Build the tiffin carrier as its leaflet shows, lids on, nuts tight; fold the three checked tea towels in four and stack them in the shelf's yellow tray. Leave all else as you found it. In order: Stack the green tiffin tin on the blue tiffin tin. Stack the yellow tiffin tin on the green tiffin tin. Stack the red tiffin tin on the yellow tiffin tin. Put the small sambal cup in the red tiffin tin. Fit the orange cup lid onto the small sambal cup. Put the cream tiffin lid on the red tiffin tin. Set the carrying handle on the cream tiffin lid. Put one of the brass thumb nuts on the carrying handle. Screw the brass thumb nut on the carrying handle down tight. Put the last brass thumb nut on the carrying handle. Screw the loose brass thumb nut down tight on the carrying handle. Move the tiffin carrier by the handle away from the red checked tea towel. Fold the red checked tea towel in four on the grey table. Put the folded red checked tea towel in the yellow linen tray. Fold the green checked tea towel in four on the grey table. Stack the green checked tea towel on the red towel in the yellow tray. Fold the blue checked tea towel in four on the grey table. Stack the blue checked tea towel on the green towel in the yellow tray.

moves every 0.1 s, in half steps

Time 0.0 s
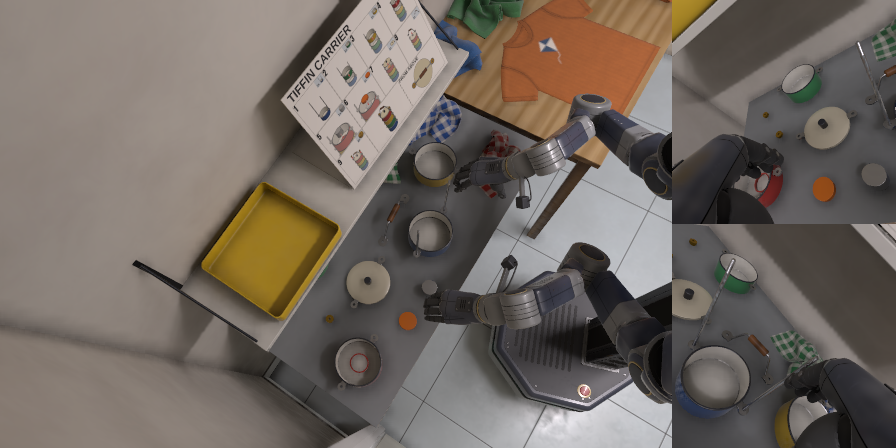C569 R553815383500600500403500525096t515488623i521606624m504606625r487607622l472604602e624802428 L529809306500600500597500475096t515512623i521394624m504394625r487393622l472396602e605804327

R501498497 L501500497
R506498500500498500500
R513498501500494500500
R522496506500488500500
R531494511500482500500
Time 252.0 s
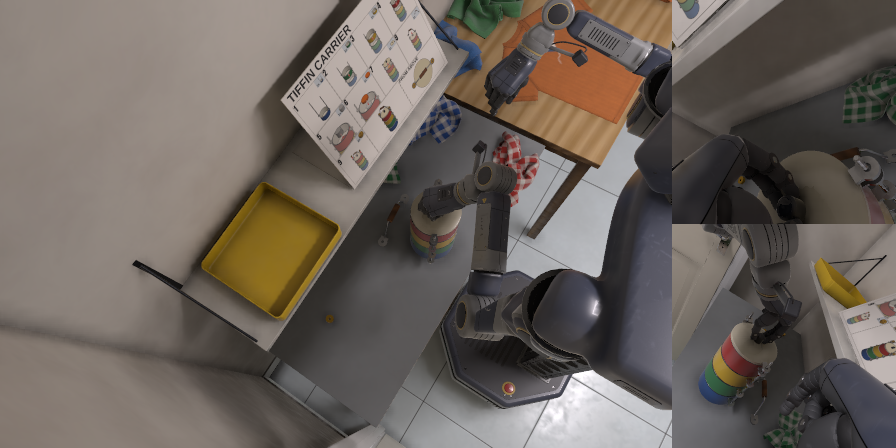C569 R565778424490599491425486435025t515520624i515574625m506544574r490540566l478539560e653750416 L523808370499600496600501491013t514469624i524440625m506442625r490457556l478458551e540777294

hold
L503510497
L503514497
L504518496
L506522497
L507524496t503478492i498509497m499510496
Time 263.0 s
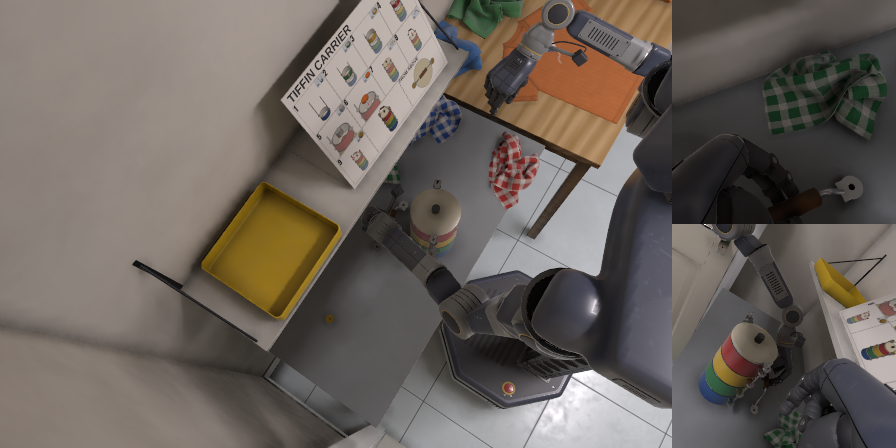C569 R565778425490599491425486435025t515520624i515574625m506544574r490540566l478539560e653750416 L490852379545588516579470446012t515467624i523439625m506441625r490459557l478459552e532775296

L459498421501496499500
L459498418t503480493m499508496r500499499
L459498418500496500500
L465496416499496501500
L475492412500494500500
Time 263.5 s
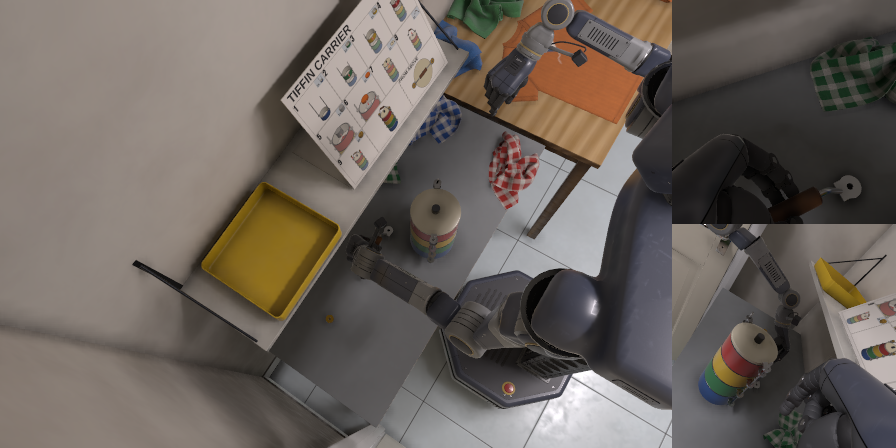C569 R564778424490599491425486435025t515520624i515574625m506544574r490540566l478539560e653750416 L479852357544588518581470449012t515467624i523439626m505441625r490458556l478458551e536777287

L492484410500492500500
L512480411500490500500
L530472417500486500500
L544464423500486500500
L548450433499486499500
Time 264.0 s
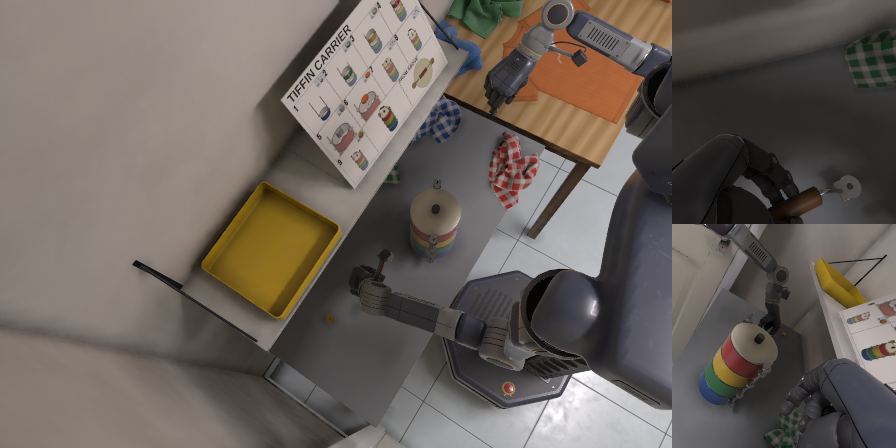C569 R564778424490599491425486435025t515520624i515574625m506544574r490540566l478539560e653750416 L483845334541588523586471458012t515467624i523439626m505441625r490458556l478458551e554781280

L544438444499486499500
L536426459500488500500
L530416473500488500500
L525410483500490497500
L523408490500492497500
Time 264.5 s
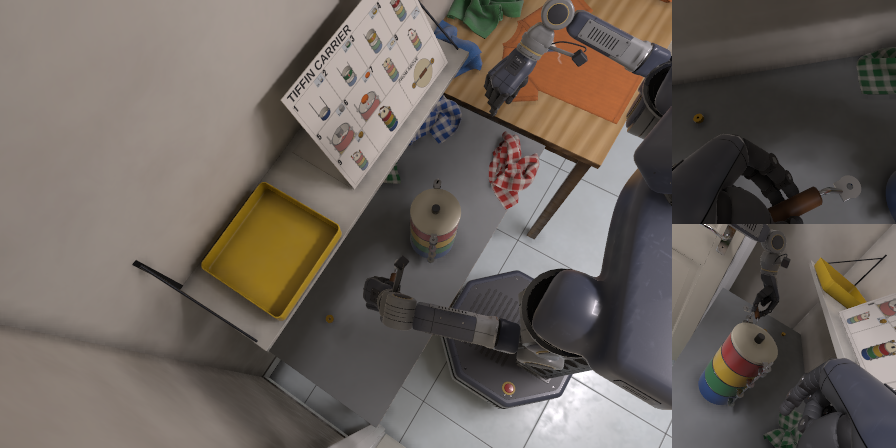C569 R564778424490599491425486435025t515520624i515574625m506544574r490540566l478539560e653750416 L492824324538588528590470469012t515467624i523439626m505441625r490458556l478458551e570780280

L522406491500492500500
L522406491500492500500
L522406491500490497500
L522408491500490497500
L524410497501492499500
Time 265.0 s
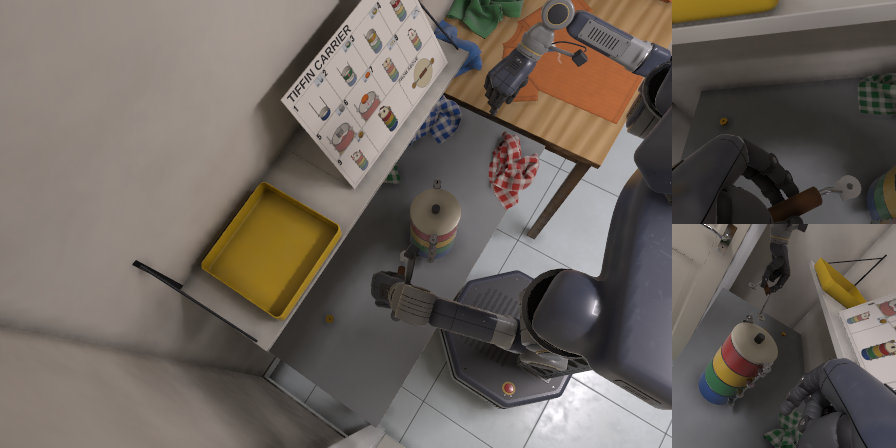C569 R564778424490599491425486435025t515520624i515574625m506544574r490540566l478539560e653750416 L498799322536588531593470478012t515467624i523439626m505441625r490458556l478458551e571779279

L528414510501492499500
L533434537500492500500
L539458562500494500500t502480493i499513496
L540478577501496499500
L539494583
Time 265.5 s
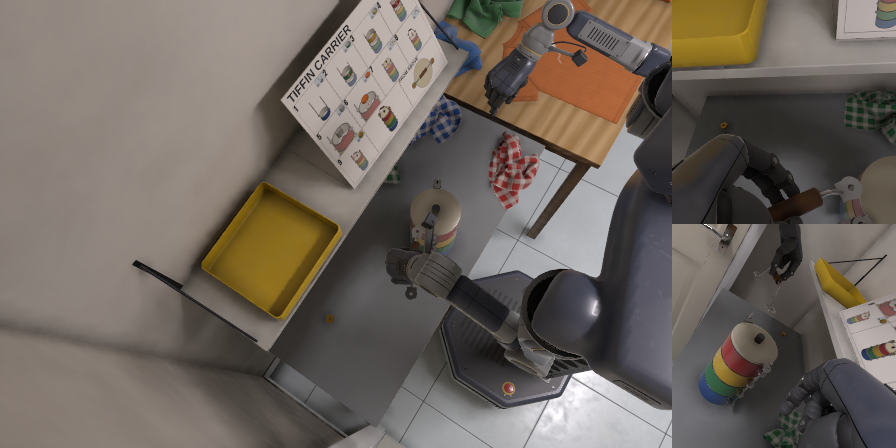C569 R564778424490599491425486435025t515520624i515574625m506544574r490540566l478539560e653750416 L507783334534588534594470484012t515467624i524440626m505441625r490458556l478458551e564780278

L539500586500498500500
L538500584500496500500
L537500583
L537502580501498499500
L533508570501498499500
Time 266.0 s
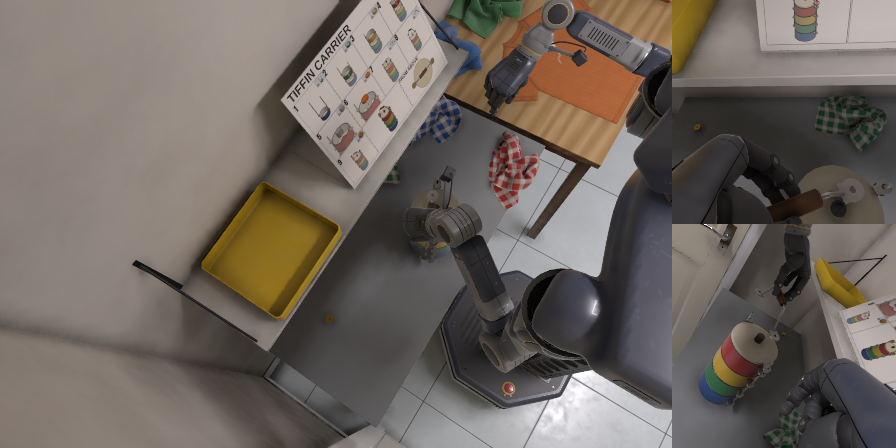C569 R564778425490599491425486435025t515520624i515574625m506544574r490540566l478539560e653750416 L518784358533588534594470486012t514467624i525440626m505441625r490458556l478458551e551780281

L527514557
L519514539
L514510525
L507504510
hold
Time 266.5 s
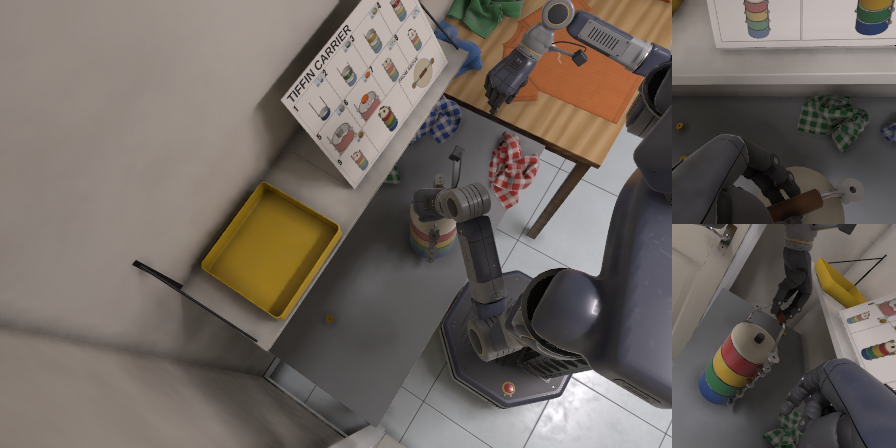C569 R564778425490599491425486435025t515520624i515574625m506544574r490540566l478539560e653750416 L522787369533588534594470487012t514467624i525440626m505441625r490458556l478458551e546780285

hold
hold
hold
L500502497501498499500t504480493i497513495m501508497
L500506497501496499500
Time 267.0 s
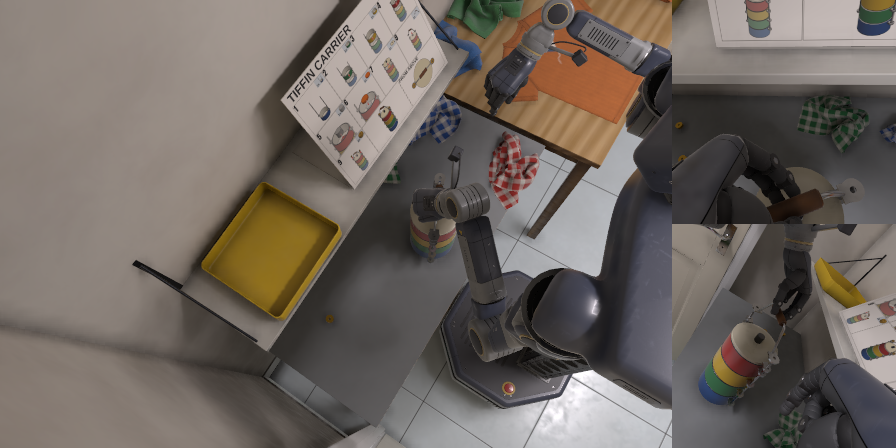C569 R564778425490599491425486435025t515520624i515574625m506544574r490540566l478539560e653750416 L522788369533587535594469488012t514467624i524440626m506441625r490458556l478458551e547780285

L499508496504494499500
L499506496
L499506496501496499500
L500506497501496499500
hold
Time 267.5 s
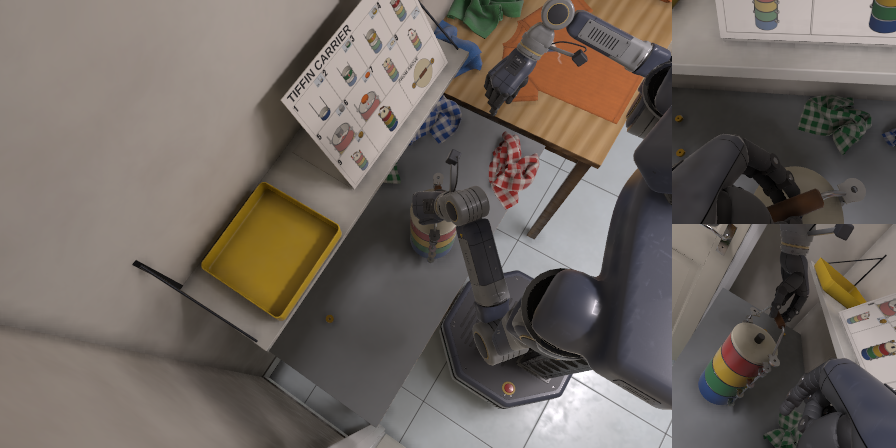C569 R564778424490599491425486435025t515520624i515574625m506544574r490540566l478539560e653750416 L522790369533586538594468490012t515467624i524440626m507441625r490458556l478458551e549780283

L500500497501498499500
hold
hold
Lt505480493
L503500497499500501500
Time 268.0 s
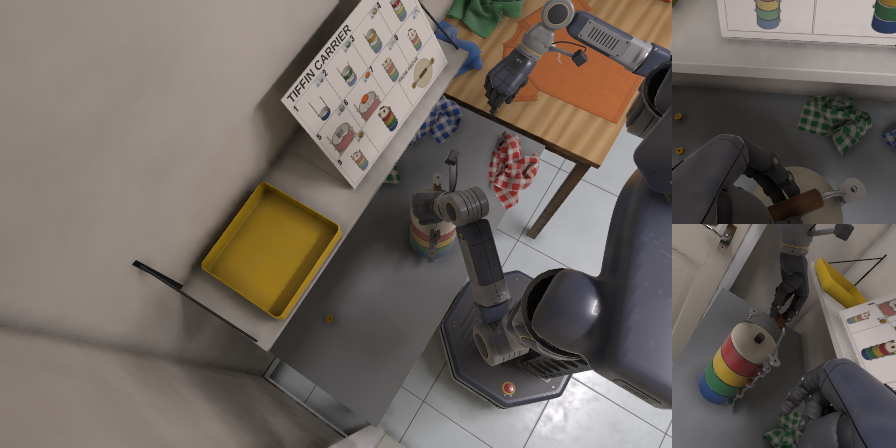C569 R564778425490599491425486435025t515520624i515574625m506544574r490540566l478539560e653750416 L522790369533586539594468491012t515467624i524440626m507441625r490458556l478458551e549780283

L504500496
L503500497500500503500
L503500497
L502504496499500501500
L502506496
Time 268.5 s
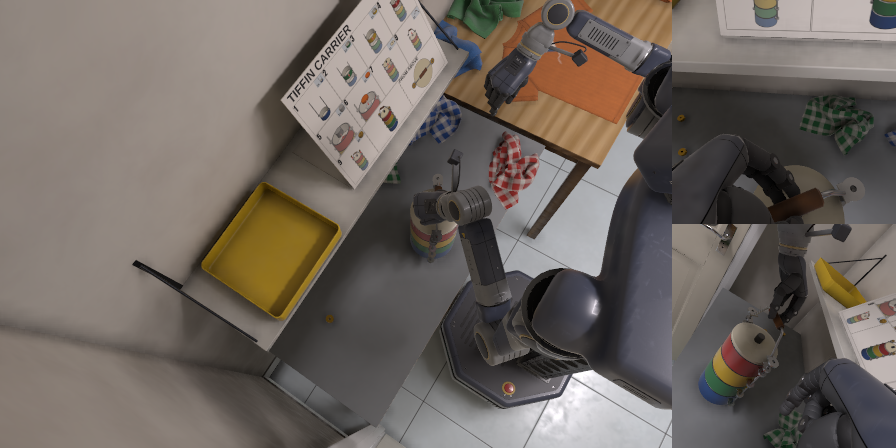C569 R564778425490599491425486435025t515520624i515574625m506544574r490540566l478539560e653750416 L522791369531587538595469492012t516467624i524440626m507441625r490458556l478458551e549780283

L500506497
L500506497
L500508497
L500508494
L500508494
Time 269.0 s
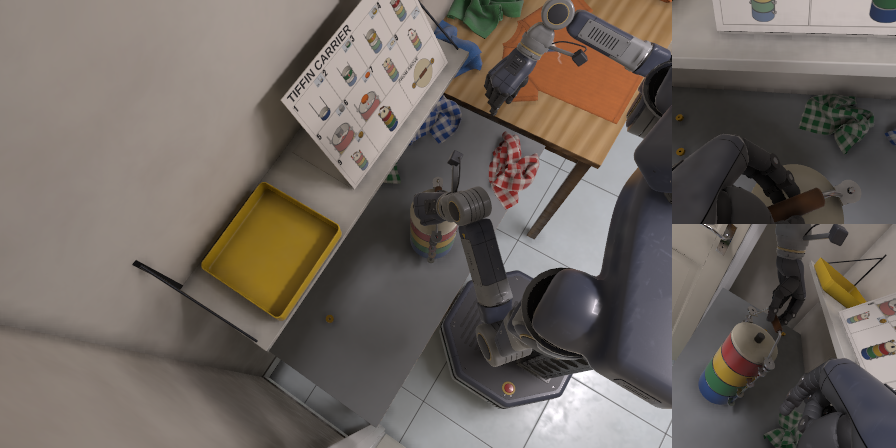C569 R565778425490599491425486435025t515520624i515574625m506544574r490540566l478539560e653750416 L522792369531587538595470491012t517467624i524440626m507442625r490458556l478458551e550780282

L500508494
Lm499506498
hold
hold
L499502496500502500500
hold
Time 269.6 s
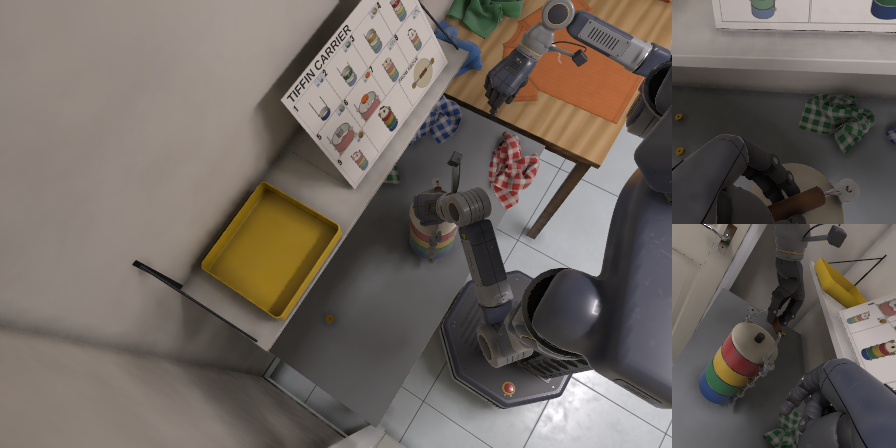C569 R565778425490599491425486435025t515520624i515574625m506544574r490540566l478539560e653750416 L522793369532587538595470491011t518467624i524440626m506443625r490458556l478458551e551780282

L499500496500502500500t500480493m500504498
L499500496500502500500
L497502494500502500500
L497502494500502500500
L499500496500502500500
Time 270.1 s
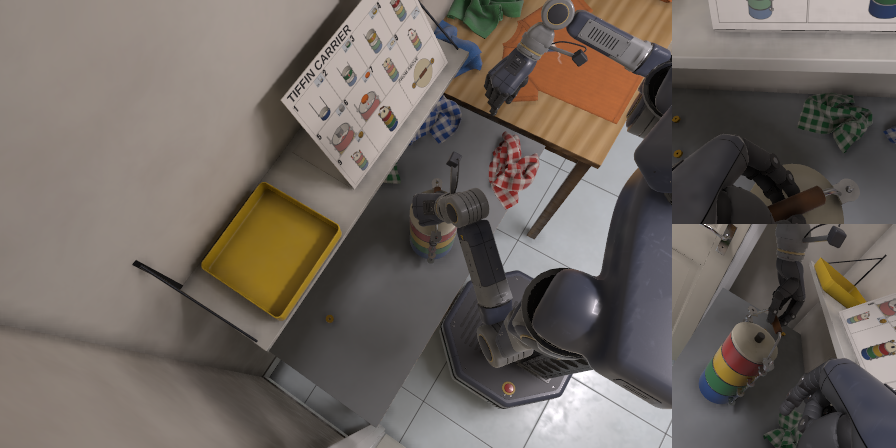C569 R565778425490599491425486435025t515520624i515574625m506544574r490540566l478539560e653750416 L522793369533587537595469489011t518467624i524440626m507443625r490458556l478458551e551780282

L499500496500502500500
hold
hold
L500498497t500480493
hold
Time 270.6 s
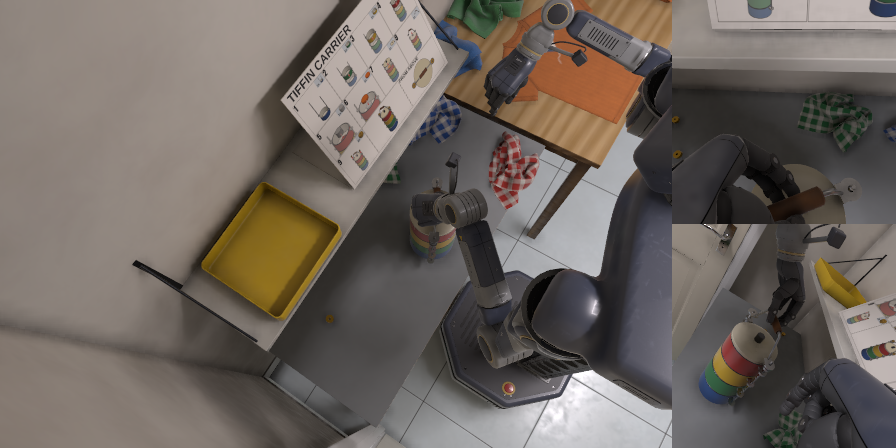C569 R564778424490599491425486435025t515520624i515574625m506544574r490540566l478539560e653750416 L522793369533587537594469489011t517467624i524440626m507442625r490458556l478458551e551780282

hold
L500500497501502501500
L500500494503502500500
L500500494504500502500
L502500496504500502500
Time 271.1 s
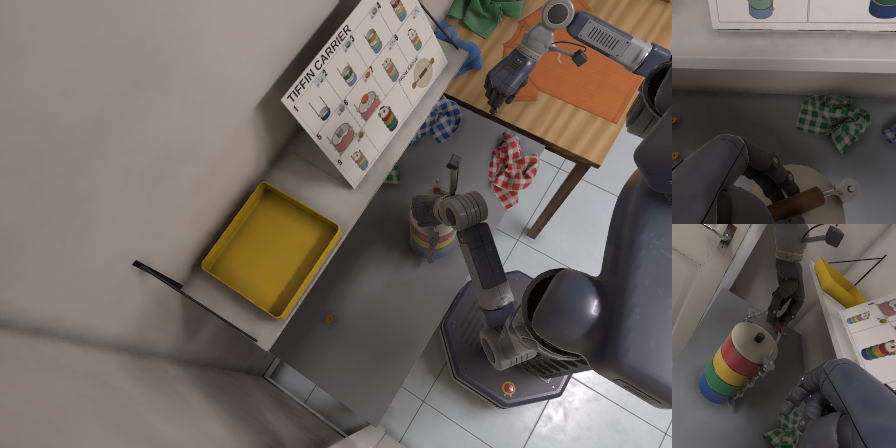C569 R564778425490599491425486435025t515520624i515574625m506544574r490540566l478539560e653750416 L522794369532586539595470488011t517467624i524440626m507443625r490458556l478458551e553781281

L503502495504500499500t499481493m499505497
L500502494504500499500
L500500494504500502500
L500500494504500502500
L500502494
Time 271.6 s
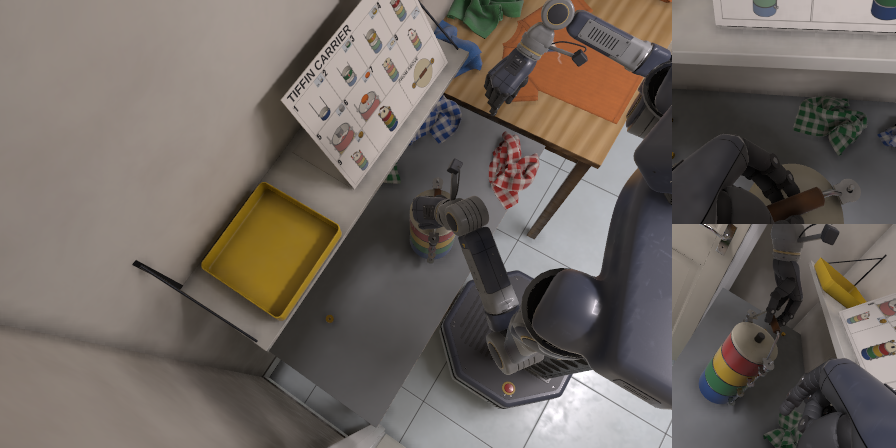C569 R564778425490599491425486435025t515520624i515574625m506544574r490540566l478539560e653750416 L522794369533585541595470487011t516467624i524440626m506442625r490458556l478458551e556781279

L500502494503500500500
L500500494504500502500
L500500494506500500500
L500504494
L502506496
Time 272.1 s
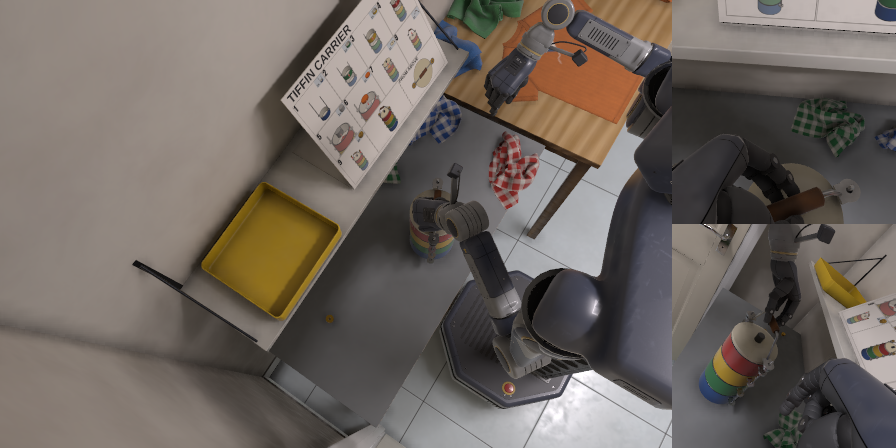C569 R565778425490599491425486435025t515520624i515574625m506544574r490540566l478539560e653750416 L522795368533584544595471486011t516467624i524440626m506442625r490458556l478458551e559781277

L500506497
L500504497
hold
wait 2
Lt499490497i498507497m500502499
Lt501500500i500501500m500501500
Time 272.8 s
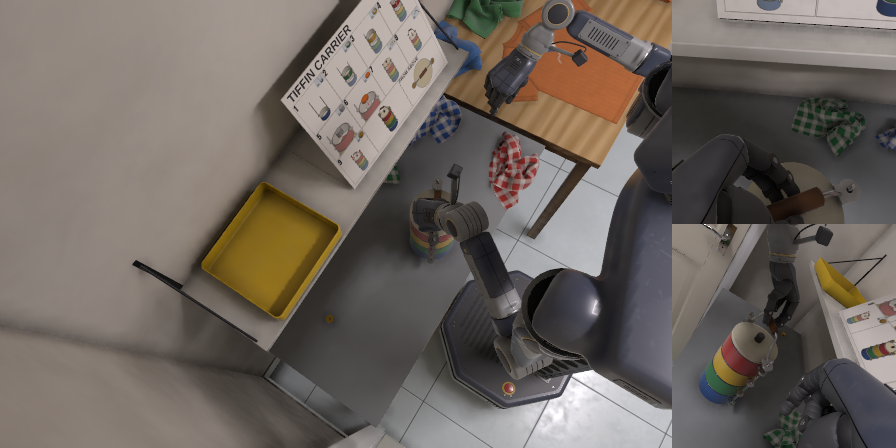C569 R564778425490599491425486435025t515520624i515574625m506544574r490540566l478539560e653750416 L522796368533584544595471486011t516467624i524439626m506442625r490458556l478458551e560780276

L500500497t500502500i500499500m500499500
Lt500503500i500497500m500497500
Lt500503500i500496500m500496500
Lt499507500i500492500m500490500r500501502l500501501
Lt499508500i500491500m500489500r500503503l500500503
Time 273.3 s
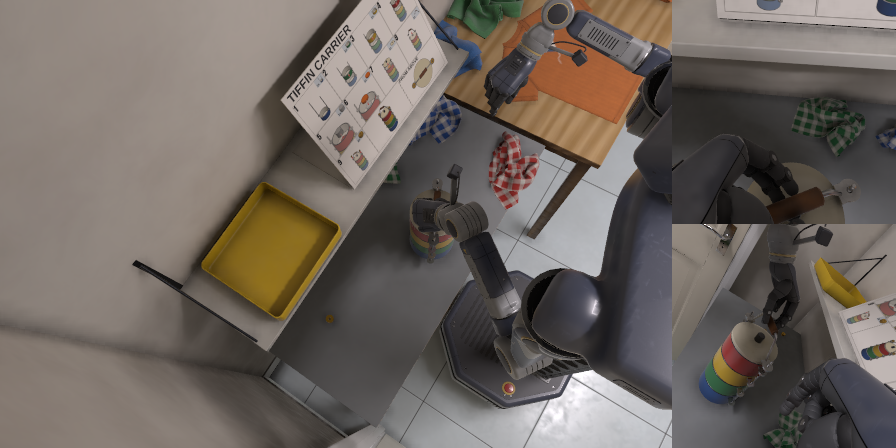C569 R564778425490599491425486435025t515520624i515574625m506544574r490540566l478539560e653750416 L522796368532584544595471486022t516472624i524434626m506437625r490458556l478458551e560780276

Lt499507500m500491500r500502506l500501504
Lr500501504l501503504
Lr500500503l501502505
Lr500500502
Lr500500502
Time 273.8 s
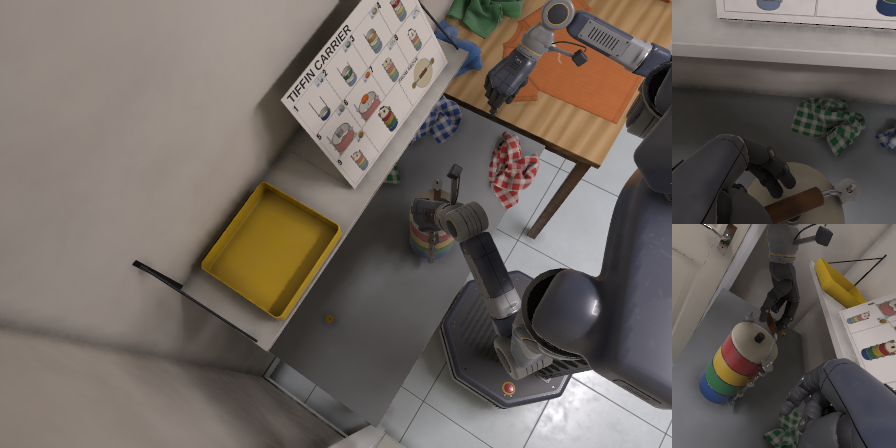C569 R564778425490599491425486435025t515520624i515574625m506544574r490540566l478539560e653750416 L522796368533584544595471486036t515479624i524427626m506428625r490460563l479461558e560780276

Lr500500502l500500502
Lr500500502
Lr500500502
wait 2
L500486492t500501500i500499500m500499500
L498474483t500503500i500497500m500497500
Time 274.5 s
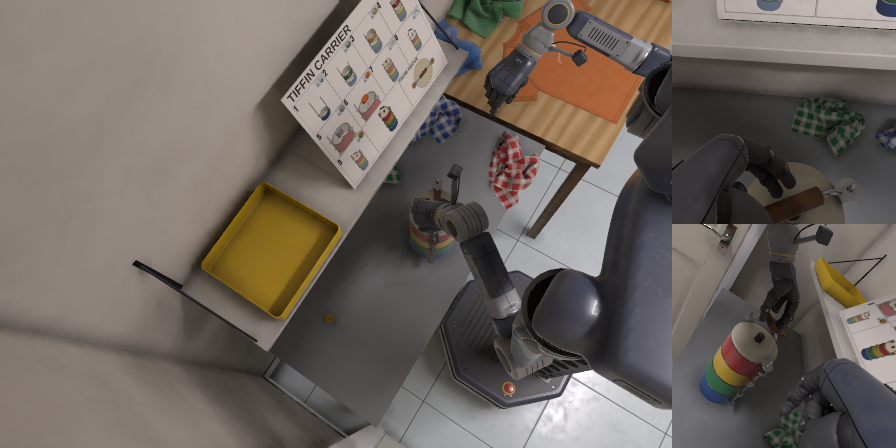C569 R564778425490599491425486435025t515520624i515574625m506544574r490540566l478539560e653750416 L522795368533584544595471486037t515479624i524427626m506428625r490460566l479461560e559781276

L492466470497500503500
L484466455494502505500
L469478439490506509500
L459494427482506513500
L455502422481506515500
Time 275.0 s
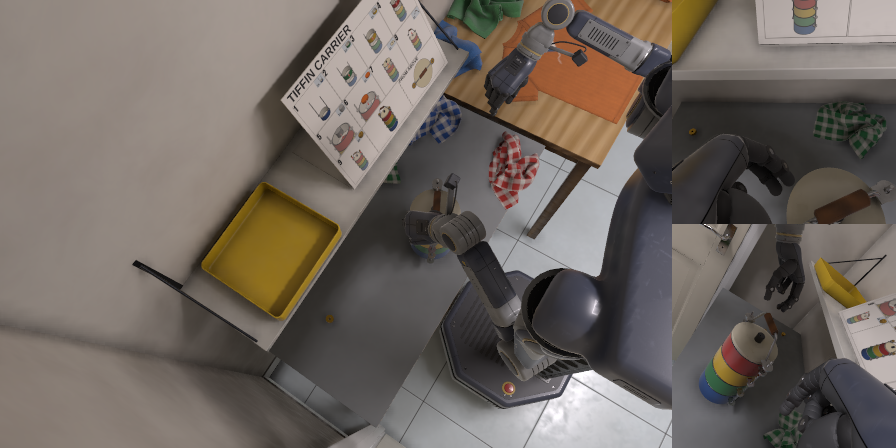C569 R564778425490599491425486435025t515520624i515574625m506544574r490540566l478539560e653750416 L515789354527589536596476485042t515481624i524424626m506425625r490460566l479461560e562780276

L453508424482508516500
L450514426482508516500
L447522429482506516500
L443532436485506513500
L441542446487506512500
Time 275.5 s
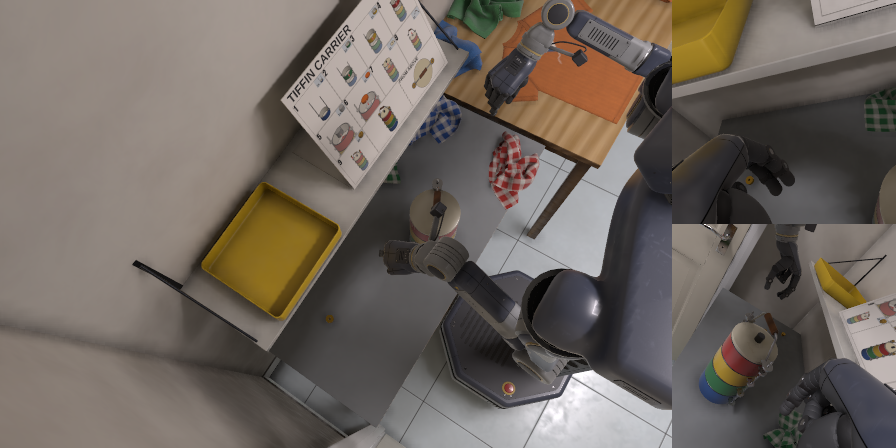C569 R565778424490599491425486435025t515520624i515574625m506544574r490540566l478539560e653750416 L500794335516597520597487482042t515481624i524424626m506425625r490460566l479461560e569779275

L439552456490504509500
L440558463491502508500
L439560468493502507500
L439562471495502507500
L439564471495502507500
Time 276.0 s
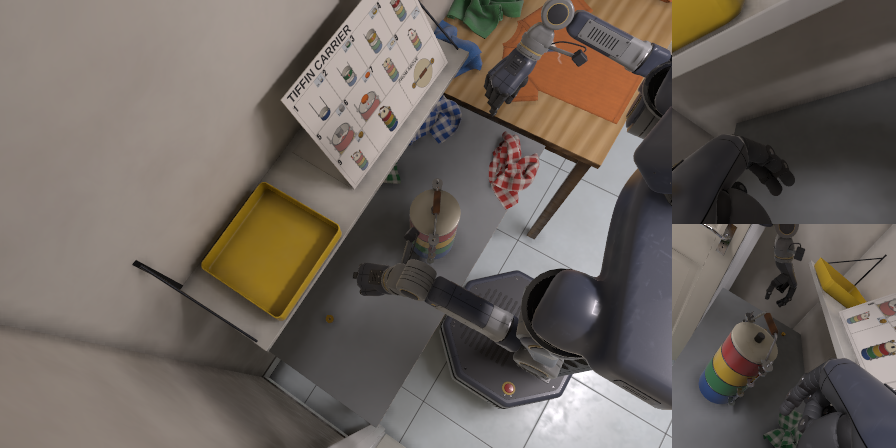C569 R564778425490599491425486435025t515520624i515574625m506544574r490540566l478539560e653750416 L483811325510599511598492479042t515481624i524424626m506425625r490460566l479461560e569780277

L441564473495502507500
L441564473494502505500
L439562471493500507500
L441562473494502508500
L441564473495502507500
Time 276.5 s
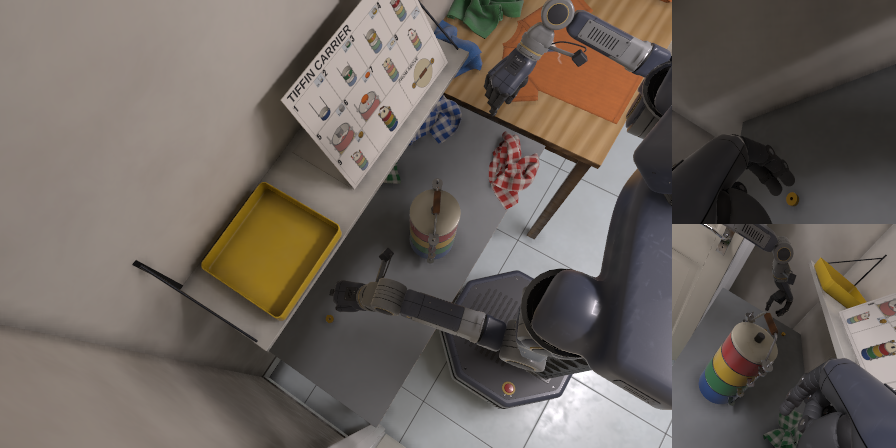C569 R564778424490599491425486435025t515520624i515574625m506544574r490540566l478539560e653750416 L465829318505600505597496478042t515481624i524424626m506425625r490460566l479461560e561781280

L441564473495502507500
L442564471494502505500
L446566476494502505500e449496500
L452568479
L461564481498500504500
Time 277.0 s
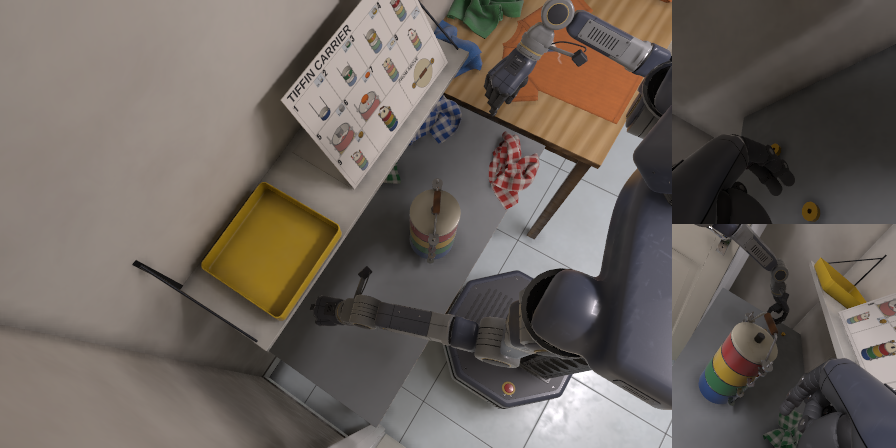C569 R564778424490599491425486435025t515520624i515574625m506544574r490540566l478539560e653750416 L450847311501600500597499476042t515482624i524424626m506425625r490460566l479461560e547780281

L474556489
L483544493
L490528495
L497514497
hold
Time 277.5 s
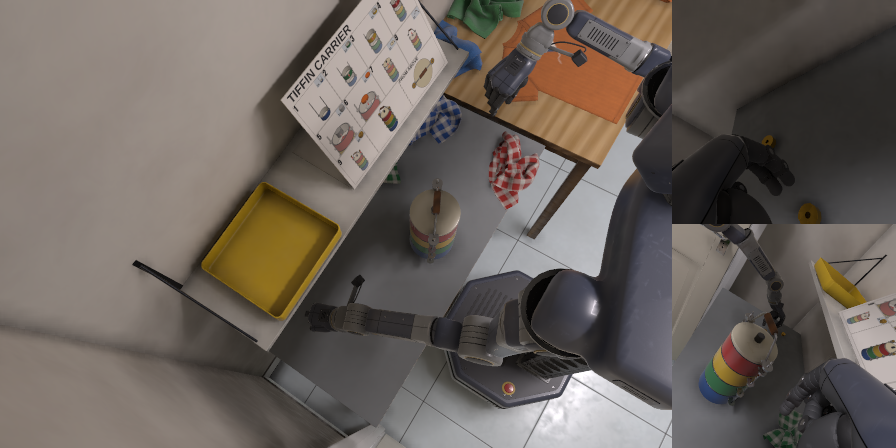C569 R564778424490599491425486435025t515520624i515574625m506544574r490540566l478539560e653750416 L445858310500600500597500476042t515482624i524424626m506425625r490460566l479461560e540779282

L501498499
hold
hold
hold
L501510499t500499500i500502500m500501500
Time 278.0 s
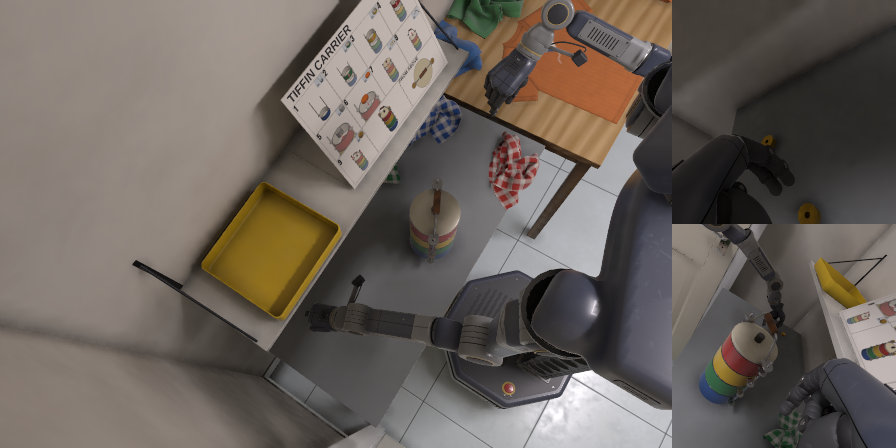C569 R564778424490599491425486435025t515520624i515574625m506544574r490540566l478539560e653750416 L445858310500600500597500476042t515481624i524424626m506425625r490460566l479461560e540779282

L501522499i500501500
L499528499t500493499i499504499m500503499l500500499
L500530500t500497500i500503500m500503500l501500500
L501528499t500495499i500504499m500503499l500500499
L501524499t500501500i500501500m500501500l501500500
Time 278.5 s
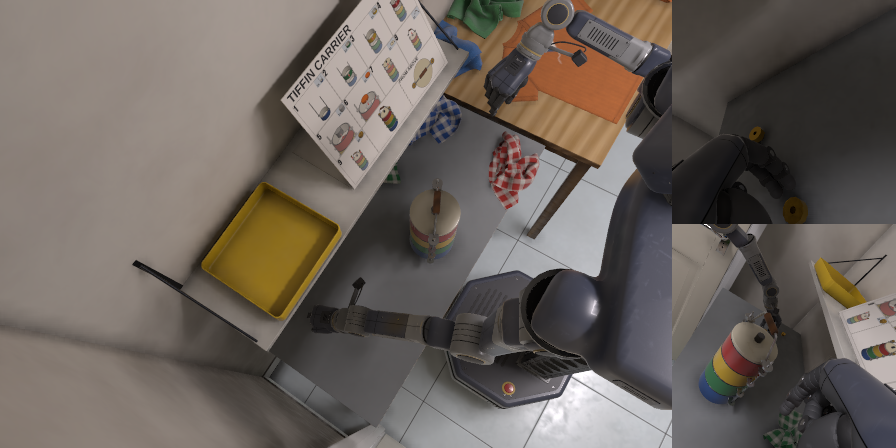C569 R564778424490599491425486435025t515520624i515574625m506544574r490540566l478539560e653750416 L445866310500600500597500476033t515476624i524429625m506429625r490460566l479461559e536777283

Lt500494499i500503499m500503499r500500499l500500499
L501502499t500502501i500499501m500499501r500500501l500500501
Lt500495500i500502500m500502500r500500499l500500499
Lt500503501i500499501m500499501r500500501l500500501
Lt500498500i500504500m500503500
Lt500491500i500511500m500511500
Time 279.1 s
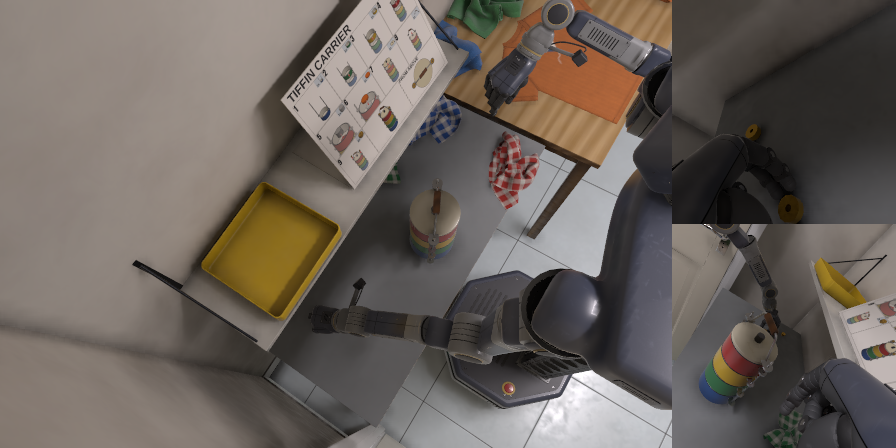C569 R564778424490599491425486435025t515520624i515574625m506544574r490540566l478539560e653750416 L445867310500600500597500476030t515475624i524430626m506430625r490460566l479461560e535777283

Lm500512500
Lt500496499i500502499m500502499r500500499l500500499
Lt501491497i499503498m500501498r500500497l500500497
Lt501486495i499505497m500502497l501500497
Lt501491498i499506499m500503499r500500497
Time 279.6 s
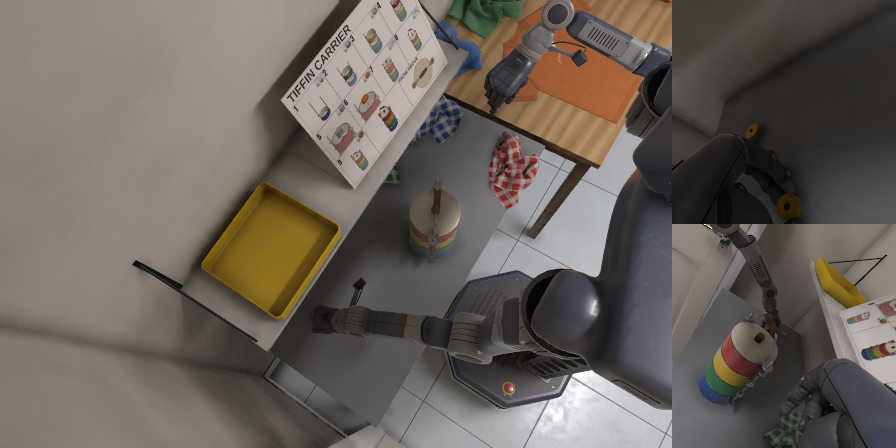C569 R564778424490599491425486435025t515520624i515574625m506544574r490540566l478539560e653750416 L445867310500600500597500476017t515468623i524436625m506437624r490460564l479461558e535777283

Lm500503499r500500497l501499497
Li499507498m500504499r500500497
Lt501491498r500500497
Lm500504499r500500497l500500498
hold
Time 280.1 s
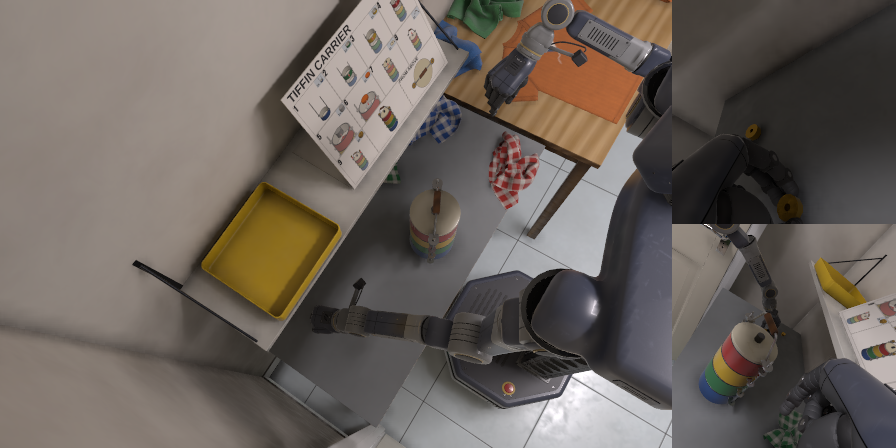C569 R564778424490599491425486435025t515520624i515574625m506544574r490540566l478539560e653750416 L445867310500600500597500476016t515468624i524437625m506438624r490460560l479460554e535777283

Lt501490497r500499497l500500498
hold
L501488499
L501474499r499499499l500499499
L504464499
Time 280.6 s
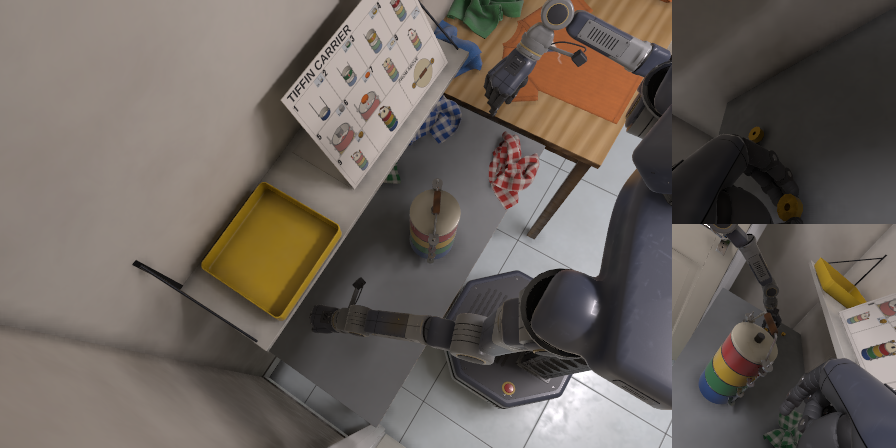C569 R564778424490599491425486435025t515520624i515574625m506544574r490540566l478539560e653750416 L445865310500600500597500476016t515468624i524437625m506438625r490459557l479460552e536778283

L510458499499498499500
L525450504500496500500t502490497r500498499l500499499
L541442509500494500500
L550436511501492499500t502489497
L555432513501490499500t501487496i498508498m500505498
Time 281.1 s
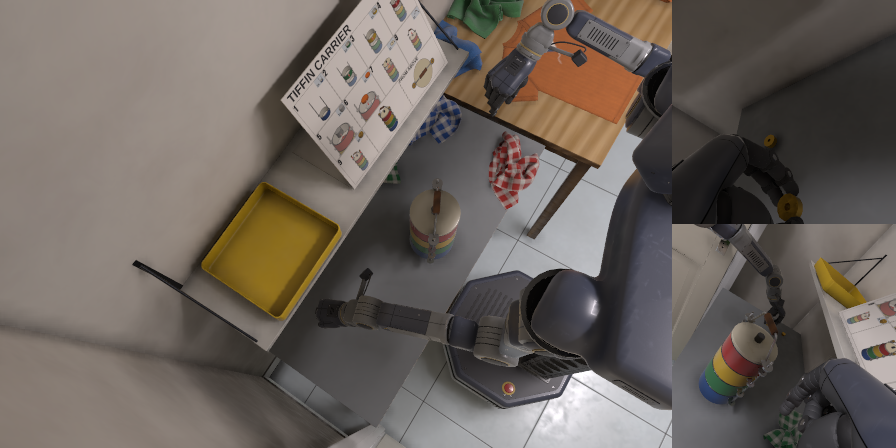C569 R564778424490599491425486435025t515520624i515574625m506544574r490540566l478539560e653750416 L453850312500600500598500480016t516468624i524437625m506438625r490457556l478458551e550780282

L556430514500490500500t501486496i498509498
L555430513500490500500t501485495m500506498
L555432513500490500500t502485495
L556432514499490499500
L556432514499492499500
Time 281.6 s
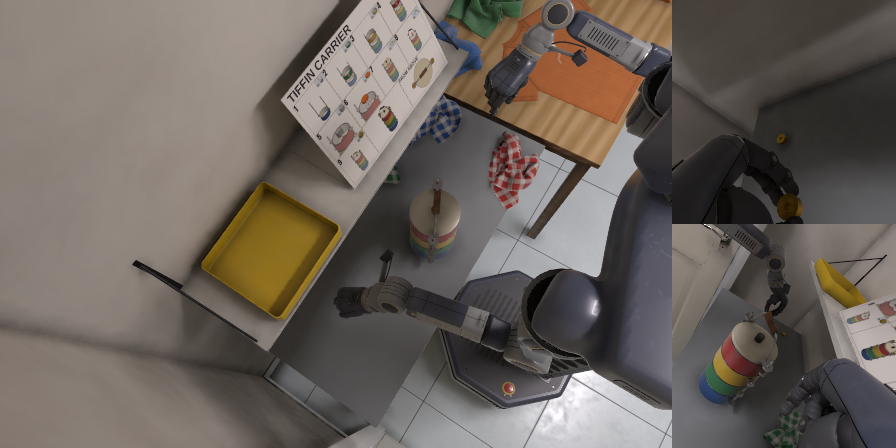C569 R564778424490599491425486435025t515520624i515574625m506544574r490540566l478539560e653750416 L468831316500600500600500490015t516467624i524437626m506438625r490457556l478458551e565780278

L556430514501492499500
L556432514501490499500
L557434516500490500500
L560436519500490500500
L562442525500490497500
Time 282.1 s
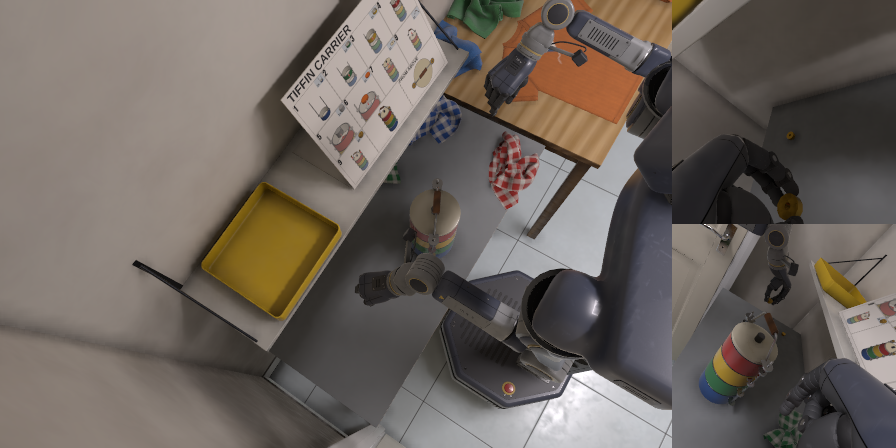C569 R564778424490599491425486435025t515520624i515574625m506544574r490540566l478539560e653750416 L484813320500600500600500500015t516467624i524437626m506438625r490457556l478458551e573779274

L563450532500490497500
L566456538500488500500
L568464543500488500500
L570472548499488499500
L568476552499488499500
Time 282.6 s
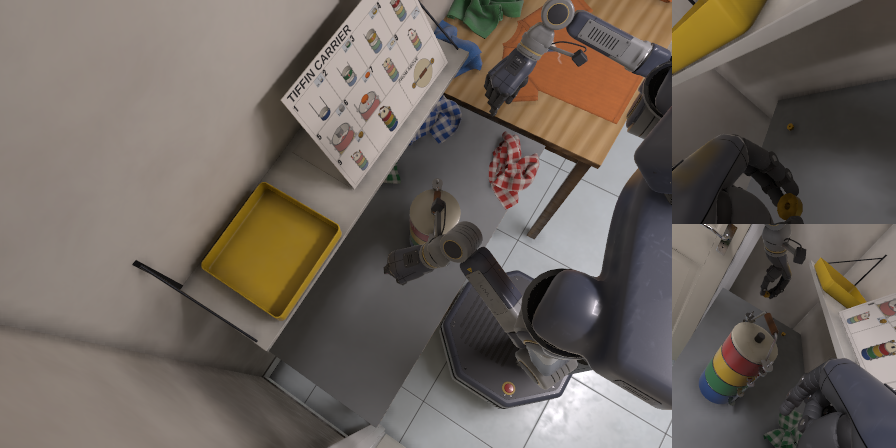C569 R564778424490599491425486435025t515520624i515574625m506544574r490540566l478539560e653750416 L502801331500600500599500511015t516467624i524437626m506438625r490457556l478458551e569779272

L568480552500488500500
L560488551500490500500
L548496548499492499500
L536506543
L523512538
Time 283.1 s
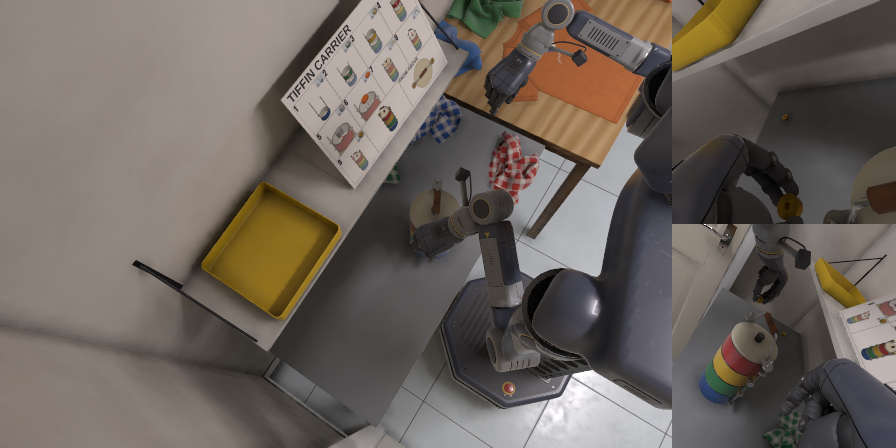C569 R564778425490599491425486435025t515520624i515574625m506544574r490540566l478539560e653750416 L517799345500600499598501520015t516467624i524437626m506438625r490457556l478458551e554780279

L517512531501500499500
L513508521t500491498i499507498m500503499
L508504509
hold
L500498497t501490497
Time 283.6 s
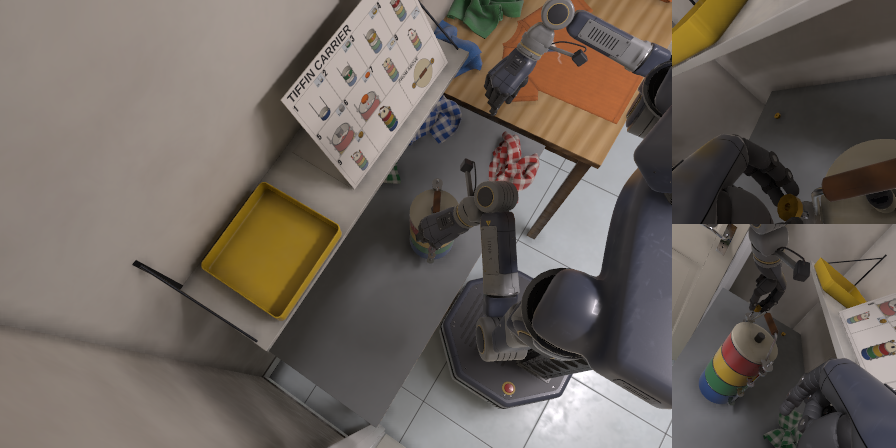C569 R564778425490599491425486435025t515520624i515574625m506544574r490540566l478539560e653750416 L520801350500600500598500520016t515468624i524437626m506437625r490457556l478458551e549780283

hold
hold
hold
L500502497
L502506496503500500500
